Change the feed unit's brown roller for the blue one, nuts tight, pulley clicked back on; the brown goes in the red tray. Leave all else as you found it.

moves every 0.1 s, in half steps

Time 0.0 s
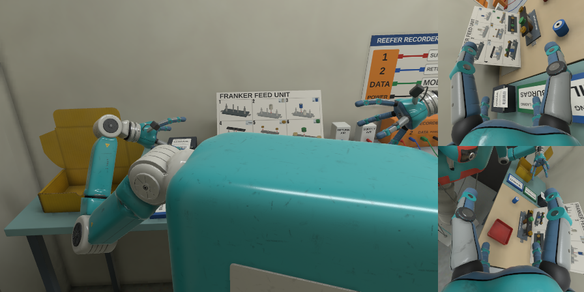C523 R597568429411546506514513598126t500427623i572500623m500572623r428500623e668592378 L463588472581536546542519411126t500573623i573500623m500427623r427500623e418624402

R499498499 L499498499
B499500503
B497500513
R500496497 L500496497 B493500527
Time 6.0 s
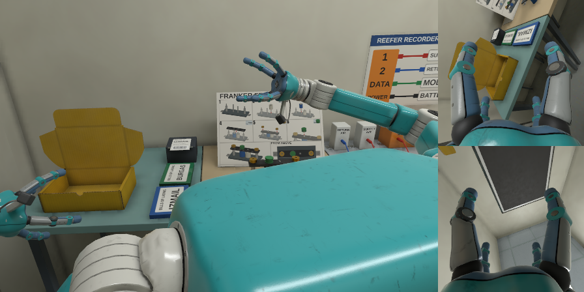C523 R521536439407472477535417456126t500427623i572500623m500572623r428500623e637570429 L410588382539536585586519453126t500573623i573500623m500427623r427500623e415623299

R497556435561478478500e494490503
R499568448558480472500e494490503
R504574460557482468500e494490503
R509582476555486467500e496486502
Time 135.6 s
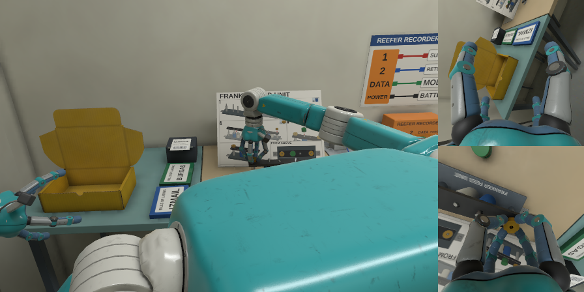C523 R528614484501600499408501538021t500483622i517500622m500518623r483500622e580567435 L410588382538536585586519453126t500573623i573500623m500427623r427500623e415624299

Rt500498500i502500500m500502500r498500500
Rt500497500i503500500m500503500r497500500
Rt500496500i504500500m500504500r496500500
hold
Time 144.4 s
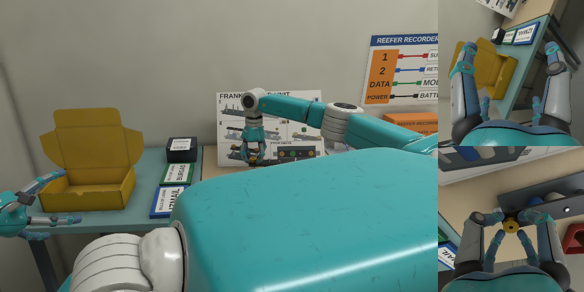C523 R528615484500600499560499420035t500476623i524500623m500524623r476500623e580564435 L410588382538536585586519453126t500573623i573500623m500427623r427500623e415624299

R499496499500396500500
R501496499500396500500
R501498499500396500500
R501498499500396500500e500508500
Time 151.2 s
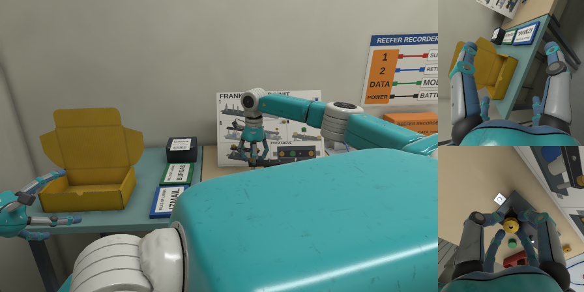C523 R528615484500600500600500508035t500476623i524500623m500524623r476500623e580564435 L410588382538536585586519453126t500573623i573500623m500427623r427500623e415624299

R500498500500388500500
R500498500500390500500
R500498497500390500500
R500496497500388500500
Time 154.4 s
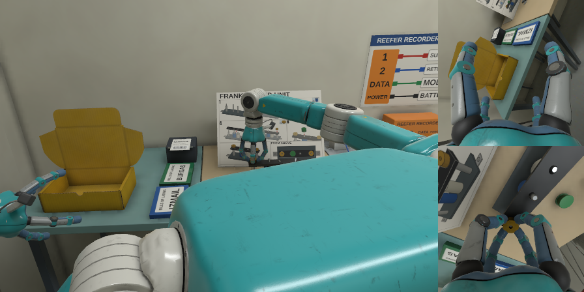C523 R528615484500600499474499403020t500483623i517500622m500516622r483500622e580565435 L410588382538536585586519453126t500573623i573500623m500427623r427500623e415624299

R500496500500610500500
R500496500501610501500
R500496500501612501500
R500496500500612500500
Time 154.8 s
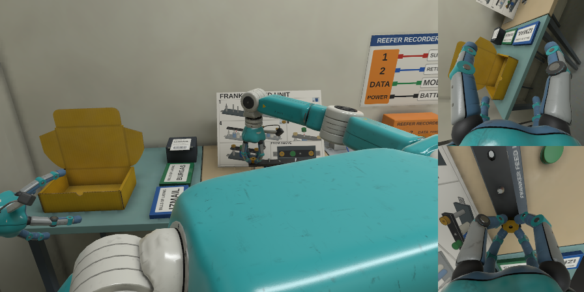C523 R528615484500600500412500453020t500483623i517500622m500516622r483500622e580566435 L410588382538536585586519453126t500573623i573500623m500427623r427500623e415624299

R500496500500610500500
R500496500500610500500
R501496499500604500500t500509496i490501495m500490495r511501495
R501496499500568500500t500503499i496500499m500496499r504500499
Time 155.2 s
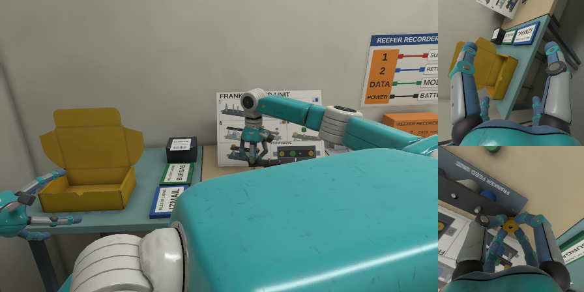C523 R528615484500600499405501532020t500483623i517500622m500516622r483500622e580566435 L410588382538536585586519453126t500573623i573500623m500427623r427500623e415624299

R501496499500528500500t500499500i501500500m500501500r499500500
Rt500498500i502500500m500502500r498500500
Rt500497500i503500500m500503500r497500500
Rt500496500i504500500m500504500r496500500
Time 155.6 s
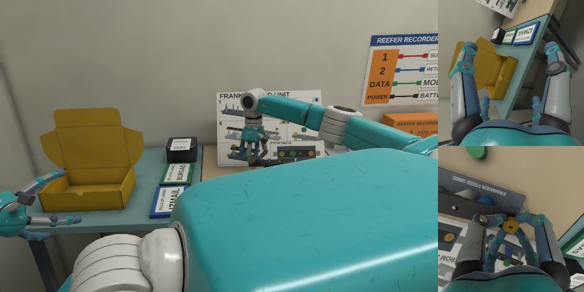C523 R528615484500600499410501543025t500480623i519500623m500518623r481500623e580566435 L410588382538536585586519453126t500573623i573500623m500427623r427500623e415624299

Rt500496500i505500500m500505500r496500500
hold
R500498500500492500500m500503500r498500500
R500498500500458500500r498500500
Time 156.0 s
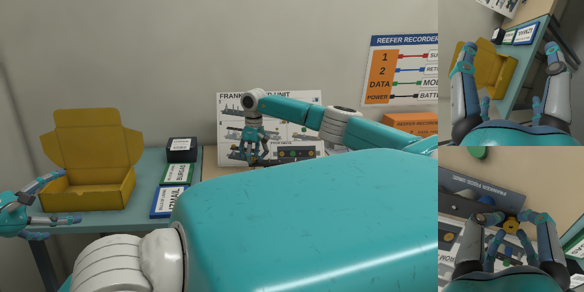C523 R528615484501600499409501541033t500476623i523500623m500523623r477500623e579566435 L410588382538536585586519453126t500573623i573500623m500427623r427500623e415624299

R500496497500422500500
R500496497500406500500
R501498499500402500500
R501498499500400500500
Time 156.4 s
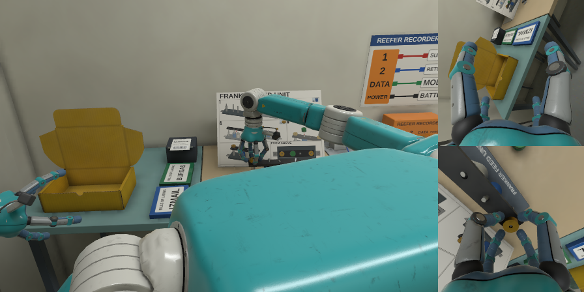C523 R528615484501600499402500478034t500476623i524500623m500524623r476500623e580566435 L410588382538536585586519453126t500573623i573500623m500427623r427500623e415624299

R501496499500400500500
R501496499500402500500
R500496500500402500500
R500498500500402500500
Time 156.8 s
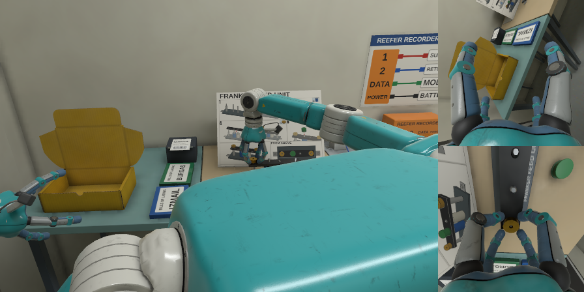C523 R528615484500600499443500418034t500476623i524500623m500524623r476500623e580565435 L410588382538536585586519453126t500573623i573500623m500427623r427500623e415624299

R500498497500402500500
R501496499500400500500
R501496499500400500500
R500496500500402500500
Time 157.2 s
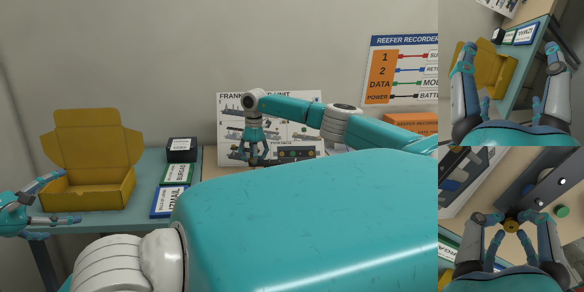C523 R528615484500600499505499400034t500476623i524500623m500524623r476500623e580565435 L410588382538536585586519453126t500573623i573500623m500427623r427500623e415624299

R500496500500402500500t500505499i497500500m500496500r503500500
R500496497500400500500t500506499i491500500r509500500
R500498497500408500500t500505500m500496500r507500500
R501498499500446500500t500504500i496500500m500495500
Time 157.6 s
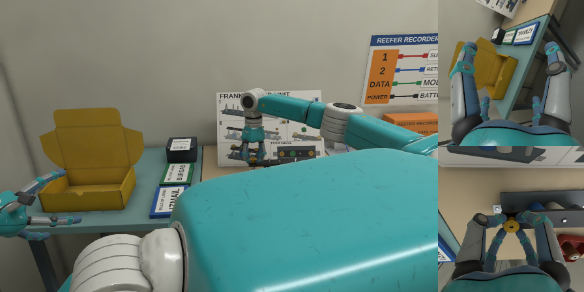C523 R528615484501600499571499429027t500481623i520500623m500521623r480500623e580564435 L410588382538536585586519453126t500573623i573500623m500427623r427500623e415624299

R501498499500490500500t500504500i501500500m500495500r501500500
R501498499501546501500t500500501m500498500
R501498499501590501500t500504498i492500497m500494497r507500497
R501498499500608500500t500507496i487500495m500489494r513500494e494510500
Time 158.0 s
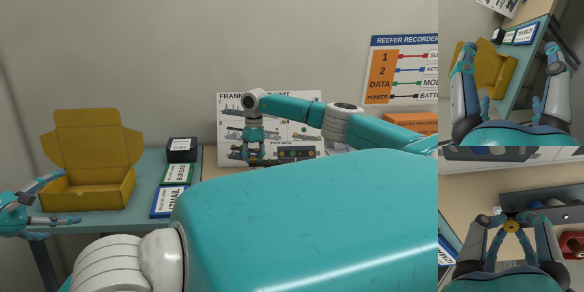C523 R528615484500600500564500423024t500482624i520500623m500519624r481500624e581564435 L410588382538536585586519453126t500573623i573500623m500427623r427500623e415624299

R500498500500610500500t500508496i487500495r513500494
R499498499500612500500
R500496497500612500500i488500495m500489495
R499496499500612500500t500508496i487500494m500488495r513500494
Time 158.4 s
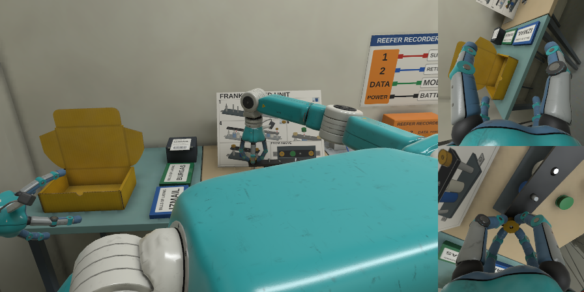C523 R528615484501600499476500403021t500483623i517500623m500518622r483500623e580566435 L410588382538536585586519453126t500573623i573500623m500427623r427500623e415624299

R499496499501612501500
R499496499501612501500t500509496i486500494
R499496499501612501500t500510495i485500493m500486493r515500493
R499496499500612500500i484500492m500485493r516500492
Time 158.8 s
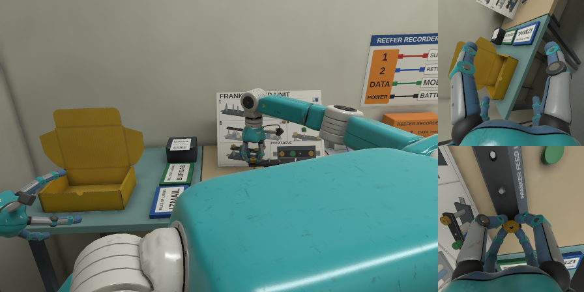C523 R528615484501600500412500453021t500483623i517500623m500518623r483500623e580566435 L410588382538536585586519453126t500573623i573500623m500427623r427500623e415624299

R499498499499610501500
R499496499501610501500
R499496499501604501500t500508496i488500494m500489495r512500494
R499498499500568500500t500503499i496500499m500496499r504500499
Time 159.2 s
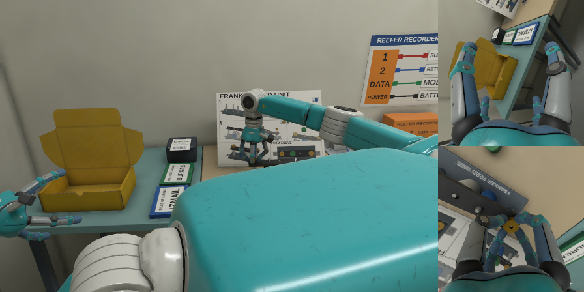C523 R528615484500600499405500531021t500483623i517500623m500517622r483500623e580566435 L410588382538536585586519453126t500573623i573500623m500427623r427500623e415624299

R499496499500528500500t500499500i501500500m500501500r499500500
Rt500498500i502500500m500502500r498500500
R500498500t500497500i503500500m500503500r497500500
Rt500496500i504500500m500504500r496500500
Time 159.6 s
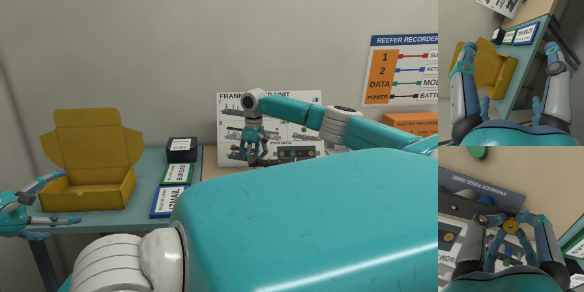C523 R528615484500600499410501543026t500480623i520500623m500519623r481500623e580566435 L410588382538536585586519453126t500573623i573500623m500427623r427500623e415624299

Rt500496500i505500500m500504500r496500500
hold
R501498499500494500500m500502500r498500500
R501496499500454500500t500499500i501500500
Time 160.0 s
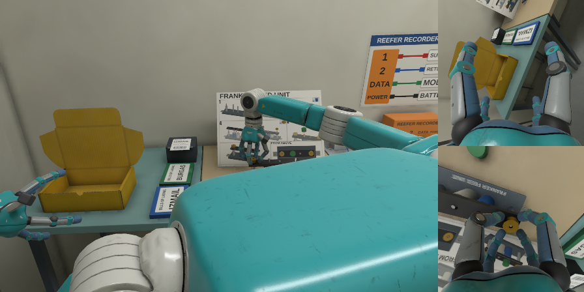C523 R528615484500600499409501541033t500476623i524500623m500523623r477500623e580566435 L410588382538536585586519453126t500573623i573500623m500427623r427500623e415624299

R501496499500412500500r499500500
R501496499500394500500m500501500
R501498499500390500500
R500498500500390500500
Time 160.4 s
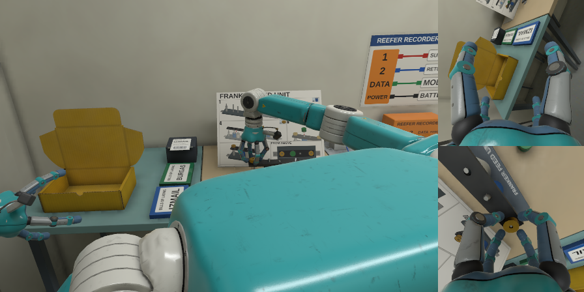C523 R528615484500600499405500470035t500476623i524500623m500524623r476500623e580566435 L410588382538536585586519453126t500573623i573500623m500427623r427500623e415624299

R500496500500390500500
R500496497500388500500
R500496497500388500500
R501496499500390500500
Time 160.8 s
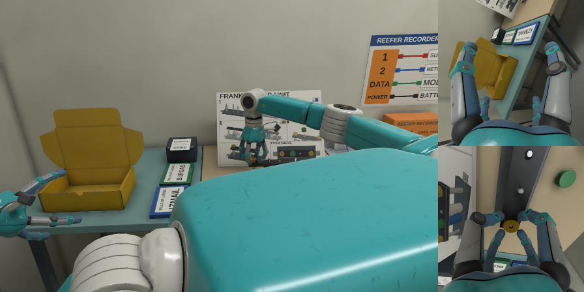C523 R528615484500600499458499409035t500476623i524500623m500524623r476500623e580565435 L410588382538536585586519453126t500573623i573500623m500427623r427500623e415624299

R500496500500390500500
R500498500500388500500
R500498497500388500500t500504500i496500500m500496500r504500500
R501496499501390501500t500505500i495500500m500490500r505500500
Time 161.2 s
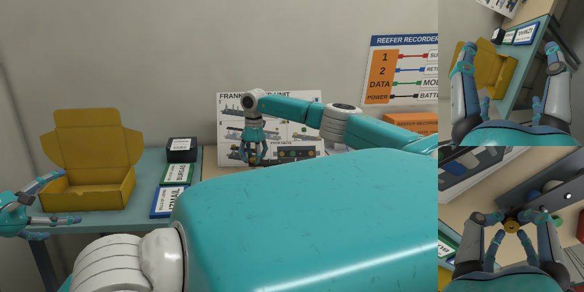C523 R528615484501600499539499408034t500476623i524500623m500524623r476500623e580565435 L410588382538536585586519453126t500573623i573500623m500427623r427500623e415624299

R501496499501398501500t500505500m500495500r505500500
R501498499500438500500t500505500i495500500m500495500r505500500
R500498500500486500500t500505500i495500500m500500499r505500500
R500498500500538500500t500501500i497500500m500498500r503500500
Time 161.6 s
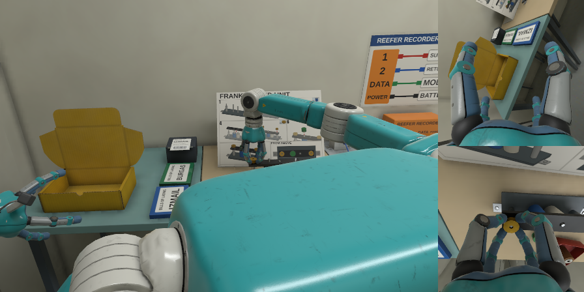C523 R528615484500600499576500435024t500482624i519500624m500519624r481500624e580564435 L410588382538536585586519453126t500573623i573500623m500427623r427500623e415624299

R501498499500578500500t500504498i494500497m500491497r507500497e500506500
R501498499500594500500t500508495i488500493m500484493r513500493
R500496497500596500500t500509495i487500493m500484492r514500492
R499496499500598500500
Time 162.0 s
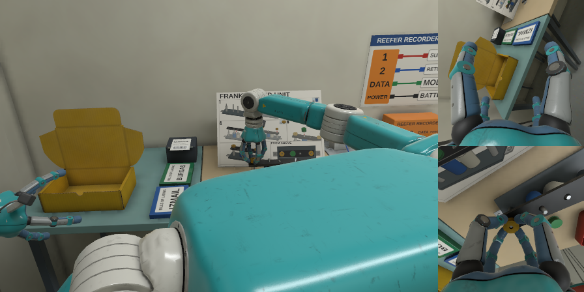C523 R528615484500600499531499405020t500484623i517500622m500517623r483500623e580565435 L410588382538536585586519453126t500573623i573500623m500427623r427500623e415624299

R500496500500598500500
R499494499500596500500
R499494499501596501500t500509496i486500493m500484492r515500493
R499494499501598501500
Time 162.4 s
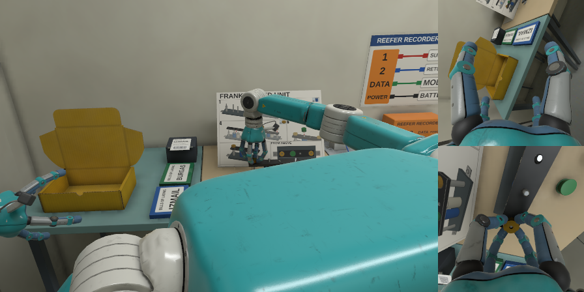C523 R528615484500600499452499412020t500484622i517500622m500517623r483500622e580565435 L410588382538536585586519453126t500573623i573500623m500427623r427500623e415624299

R499496499500598500500
R499496499500598500500t500510495e497510497
R499494499500598500500
R500496500500598500500
